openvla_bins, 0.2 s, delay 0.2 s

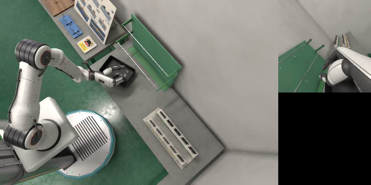R -96 -148 1123, 79 -50 37, 60 77 -24, 3, tips 21 48 177, 22 84 178, 9 62 105, -14 57 94, -30 56 85. Base. Camera 1186, 0 -28 -96

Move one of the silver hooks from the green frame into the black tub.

124 116 129 131 130 127 7 128 128 128 128 128 128 128 128 128 128 128 128 128 128 128 128 128 128
